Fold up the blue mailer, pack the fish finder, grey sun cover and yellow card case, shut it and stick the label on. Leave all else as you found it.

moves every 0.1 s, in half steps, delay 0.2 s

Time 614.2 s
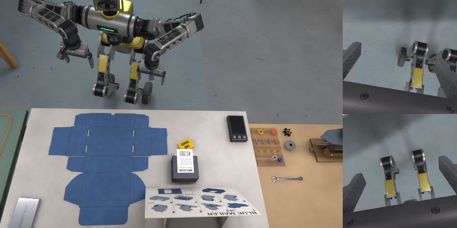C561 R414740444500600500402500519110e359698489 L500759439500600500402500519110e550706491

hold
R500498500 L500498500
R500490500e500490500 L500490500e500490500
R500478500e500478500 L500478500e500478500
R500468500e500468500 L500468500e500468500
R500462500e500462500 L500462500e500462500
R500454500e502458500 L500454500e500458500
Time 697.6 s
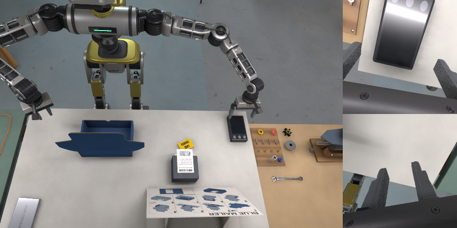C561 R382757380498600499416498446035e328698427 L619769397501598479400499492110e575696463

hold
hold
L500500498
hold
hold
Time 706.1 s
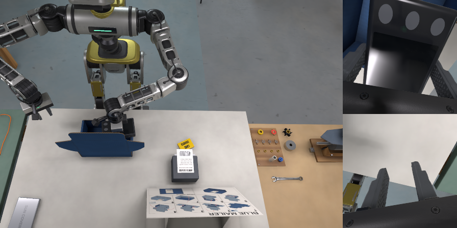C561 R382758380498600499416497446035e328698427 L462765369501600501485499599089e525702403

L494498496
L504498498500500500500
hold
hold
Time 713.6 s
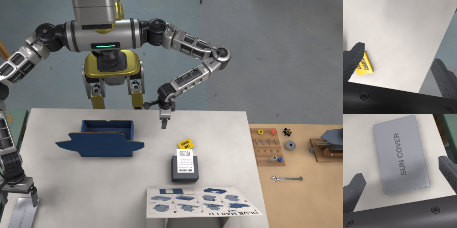C561 R373776286496582443400500506110e349710381 L517757385500600500496500600100e574697430

R498552465
R498540473
R499526482
R499512492
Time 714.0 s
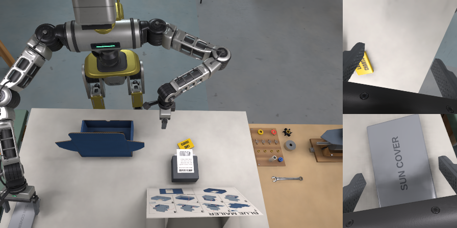C561 R373787279497582443400500506110e361716376 L517757385500600500496500600100e574697430

R500504498
hold
hold
R500500500500502500460
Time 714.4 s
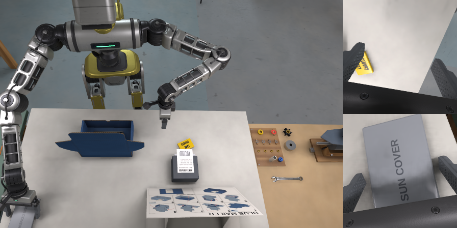C561 R373790276497582443400500506110e366719374 L517757385500600500496500600100e574697430

R500500500500500500460
R500500500500500500460
R500500500500500500490
R500470500500500500490
R500418500500500500490
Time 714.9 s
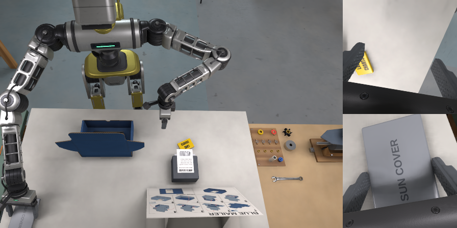C561 R373790276496582443400500507093e366719374 L517757385500600500496500600100e574697430

R497394518500494500500
R498408550500480500500e407446545
R495430576500468500500e400450564
R495452603502460500500
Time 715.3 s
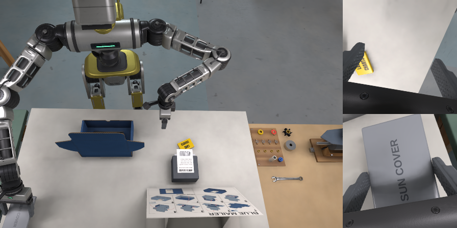C561 R373776278497582443400500505093e357712377 L517757385500600500496500600100e574697430

R496466619502456498500
R497476627500454498500
R496484629500456500500
R498492630502458500500
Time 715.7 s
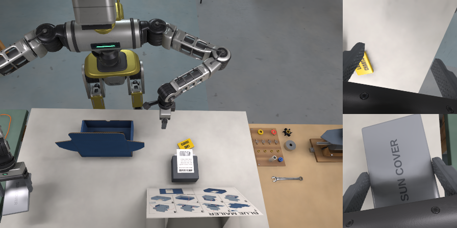C561 R372764299513582444403499477093e336703394 L517757385500600500496500600100e574697430

R500498630502460498500
R500500630502460498500
R500502632500460498500
R500502632500462500500
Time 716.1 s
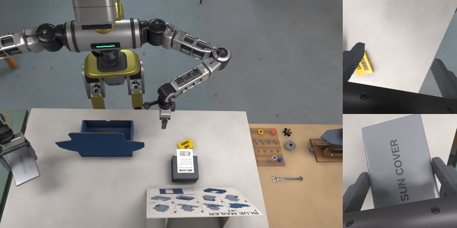C561 R371762327530582451415499448093e324696416 L517757385500600500496500600100e574697430

R509500627500462500500e495468586
R537502614502456498500
R570502589500456498500
R601506548502460500500
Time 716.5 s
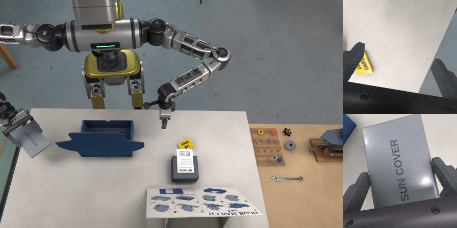C561 R372762356542582461434499425093e320688437 L517757385500600500496500600100e574697430

R622506513502466500500
R628504498500470500500
R627502495500470500500
R627502495500470498500
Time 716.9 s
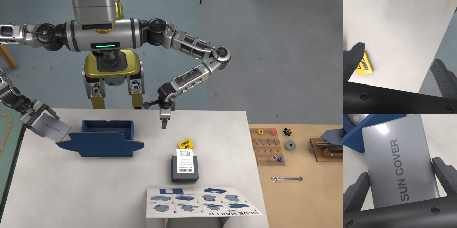C561 R393763368552582477459500409093e321690431 L517757385500600500496500600100e574697430

R627504493500472498500e551548381
R627504493498472500500e567544382
R627502493498470500500e580540388
R627502495500470500500e593536396
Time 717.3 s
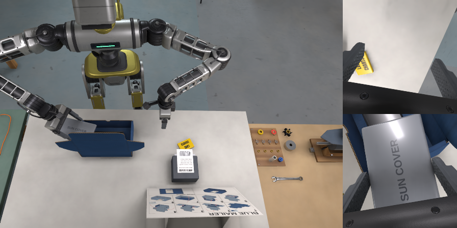C561 R421764367556582489481501402093e328702405 L517757385500600500496500600100e574697430

R610502496500474500500e587526417
R561500500
hold
R498500500
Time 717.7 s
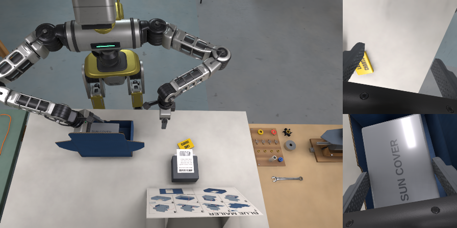C561 R448764365557582502503500400093e348709383 L517757385500600500496500600100e574697430

hold
R500510500
R500536502
R502560500
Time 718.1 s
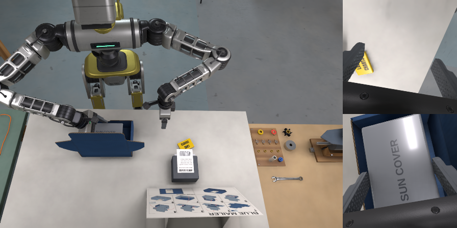C561 R450764365557582502503500400093e349710381 L517757385500600500496500600100e574697430

R502568500
R500562500
R498542500
R498524500
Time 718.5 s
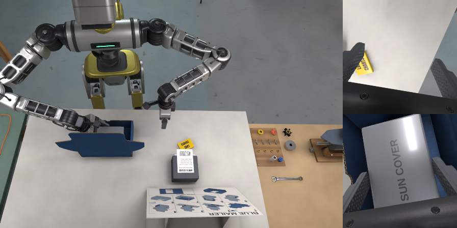C561 R451776366557582502504500400093e351715382 L517757385500600500496500600100e574697430

R500510500
R500502500500500500512
hold
hold
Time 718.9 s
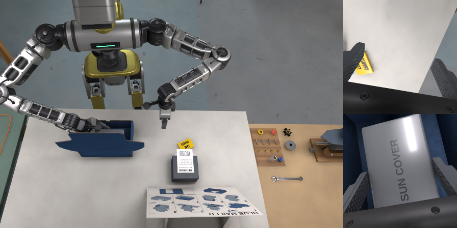C561 R451782366557582502504500400093e352718383 L517757385500600500496500600100e574697430

hold
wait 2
R500462500 L539520472500484500479
R500424500e487462494 L580542445500468500500
R496412499 L598550438500462500500
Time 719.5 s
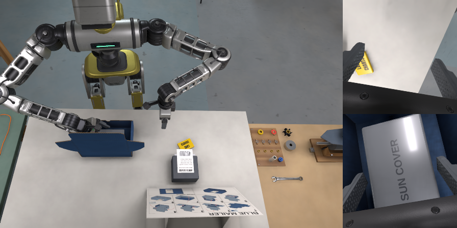C561 R450781366557582502504500400105e352718383 L518758384500600500495500600100e574697430

R486418500500502502500 L598550436500462500500
R449434499504510515500 L596548435498464500500
R411456497505518529500 L589544440498466500500
R389478495506522538500 L555528463498478498500
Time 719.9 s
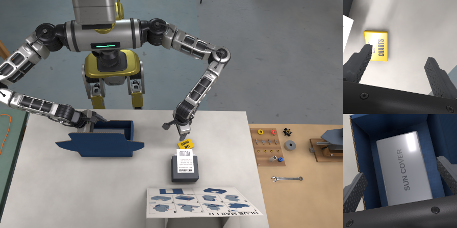C561 R447763365555583501502500400105e348710382 L539769370499600500467499594079e574700432

R379494496507524540500 L518510487
R372498499507524542500
R372498499507524542500e467474537 L500502498500500500500
R372498499507526542500e472476536 L500500500
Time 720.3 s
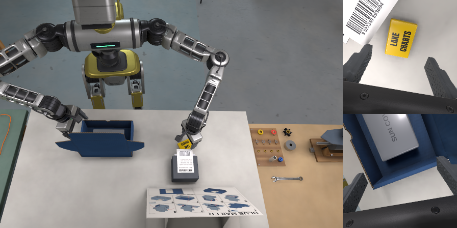C561 R423758365530595498484503401105e339701389 L549773364500600500455500589079e573702430

R381498498507524540500e474480532
R425498499504514525500e487492518 Le500496500
hold
hold
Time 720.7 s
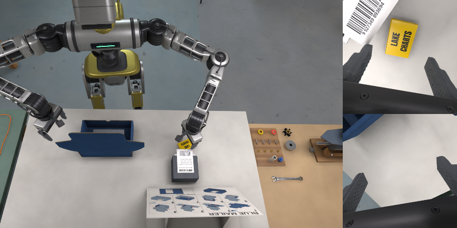C561 R397757365502600499466500406105e332696397 L549773363500600500455500589080e573702430

hold
R498502500
hold
hold
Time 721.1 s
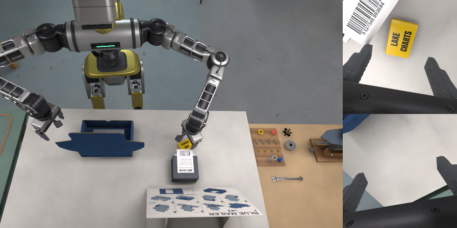C561 R396757365500600499466500406105e332696398 L549773363500600500455500589079e573702430

L498500502
hold
L500500500
hold
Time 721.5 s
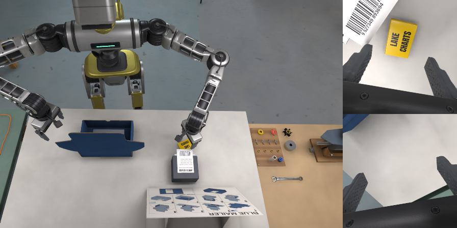C561 R396757365500600499466500406105e332696398 L549773364500600500455500589079e573702430

L500506500
L500530498
L500560498502498500500
L500586498
L500608500
